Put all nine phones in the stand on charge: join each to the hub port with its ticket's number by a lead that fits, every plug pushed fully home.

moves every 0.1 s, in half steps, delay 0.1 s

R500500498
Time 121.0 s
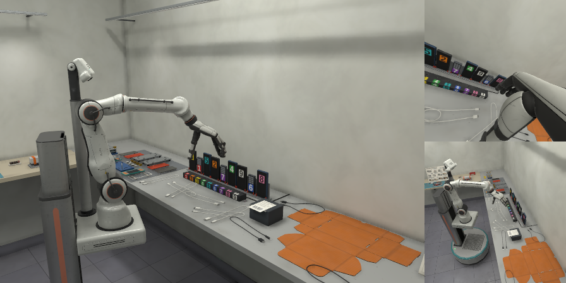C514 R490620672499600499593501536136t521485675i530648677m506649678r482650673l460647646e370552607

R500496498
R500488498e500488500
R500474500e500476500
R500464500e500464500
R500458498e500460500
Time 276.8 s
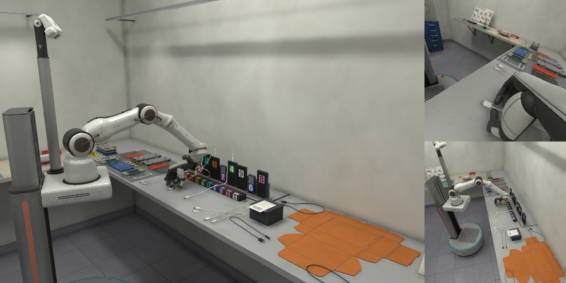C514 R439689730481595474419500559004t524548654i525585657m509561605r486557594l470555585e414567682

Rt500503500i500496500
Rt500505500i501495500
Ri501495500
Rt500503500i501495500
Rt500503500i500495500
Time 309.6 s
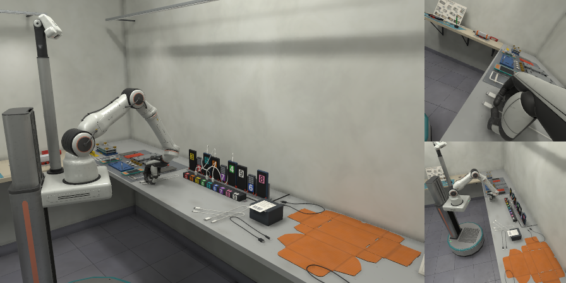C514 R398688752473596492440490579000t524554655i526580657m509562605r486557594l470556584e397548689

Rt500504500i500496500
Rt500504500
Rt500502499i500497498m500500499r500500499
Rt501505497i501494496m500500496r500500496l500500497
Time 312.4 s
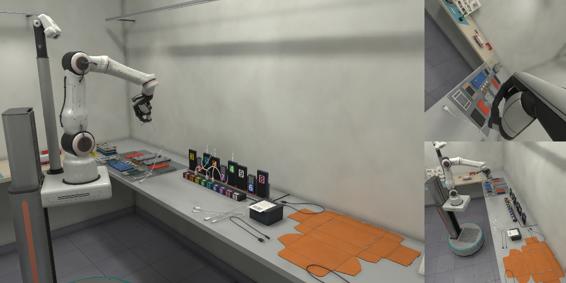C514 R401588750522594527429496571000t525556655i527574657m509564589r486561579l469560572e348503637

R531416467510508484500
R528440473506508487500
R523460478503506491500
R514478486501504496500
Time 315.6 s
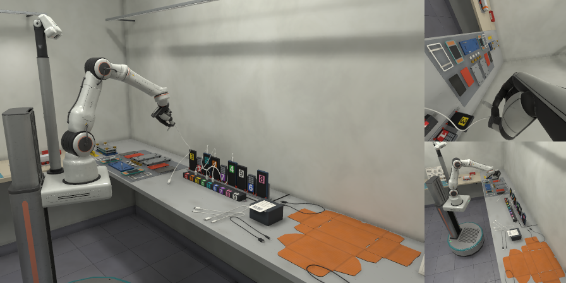C514 R435605783550576540433506574000t524557655i527574657m509564589r485561580l468559572e368511661

R546568596506500475500
R543570592506500475500
R544574586506498475500
R552576571504498477500
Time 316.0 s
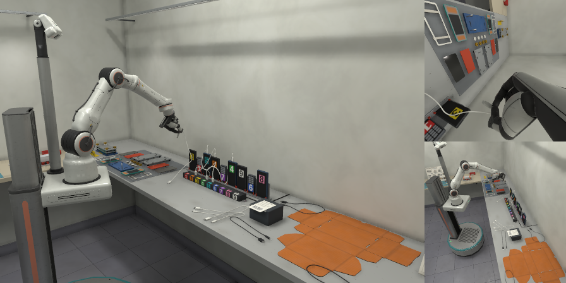C514 R446621804562566542434515574000t524557655i527574657m509564589r485561579l468559572e377523679

R558572546503500479500
R558554507504498487500
R551532478505498493500
R538512474
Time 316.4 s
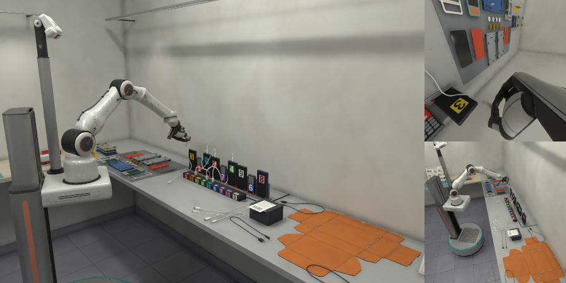C514 R458637814570557542436524573000t524557655i527574657m509564589r485561579l468559572e384537690

R520506483t501507496i501493496
R509500491t500505497i500495497
R503498493m500500501l501500501
R501498496
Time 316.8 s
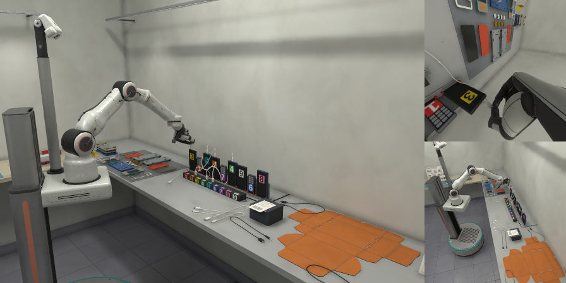C514 R464639810571556544436523574000t524556655i526574657m509564589r485561579l468559572e387538689

hold
hold
hold
hold
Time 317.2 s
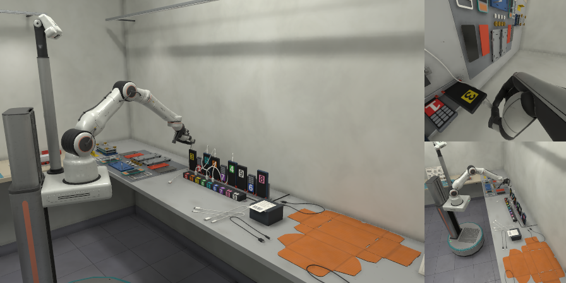C514 R464639810571556544436523574000t524556655i526574657m509564589r485561580l468559573e388538689

hold
hold
R497496496
hold
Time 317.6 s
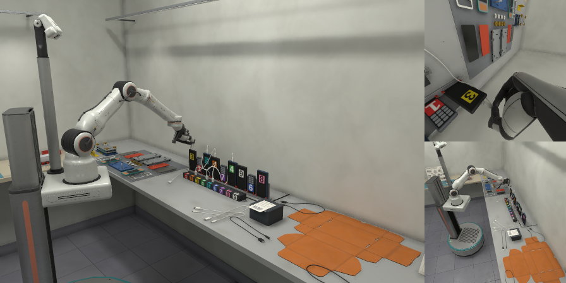C514 R464639810571556544436523574000t524556655i526574657m509564590r485561580l468559573e388538689

hold
hold
hold
hold
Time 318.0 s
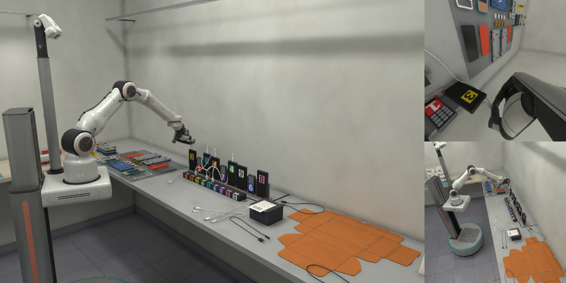C514 R464639810571556544436523574000t524556655i526574657m509564590r485561580l468559573e388538689

hold
R500498500508496497500
R504502501513492492500
R508504501516492487500
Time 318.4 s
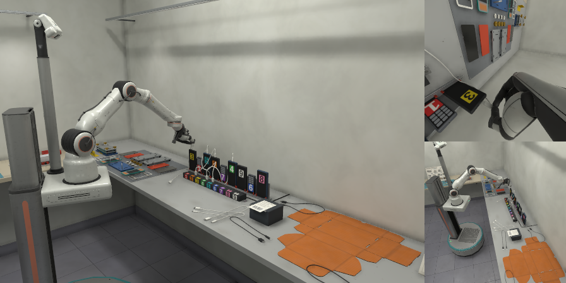C514 R464639810571554546436522573000t524556655i526574657m509564590r485561580l468559573e388538689

R509504503516492487500
R507504503511494492500
R505506503
R501502506
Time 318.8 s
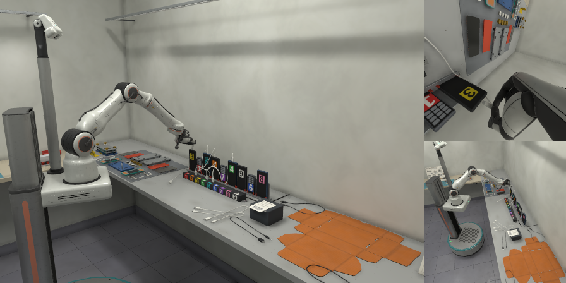C514 R466640812572544554433520572000t524556655i526574657m509564590r485561580l468559573e390541689

R501504504
R500502502
R500500502
hold
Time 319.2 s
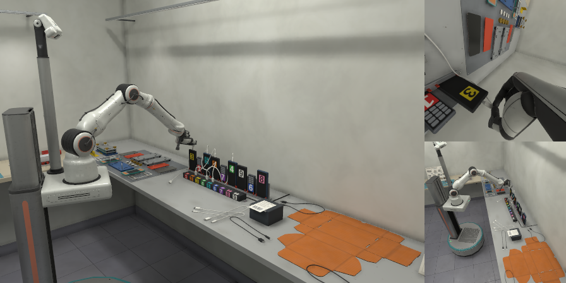C514 R466641813572543555433520572000t524556655i526574657m509564590r485561580l468559573e391542690

R498498500
R495500495509496493500
R492500489520494483500
R491502483525492478500
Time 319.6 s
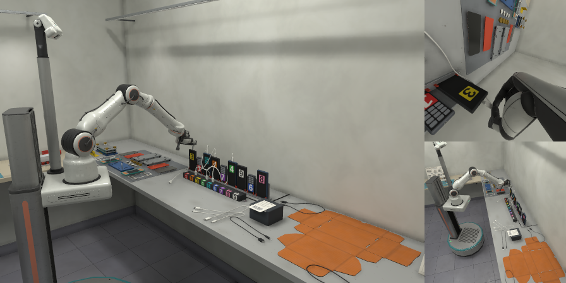C514 R466641814572541557433519571000t524556655i526574657m509564590r485561580l468559573e391543690

R491504483527492476500t501506497i501494497
R493506483528492475500t501507496i501493496l501500500
R493508481528492475500t502508496
R495508483526494484500t502509495i502492495
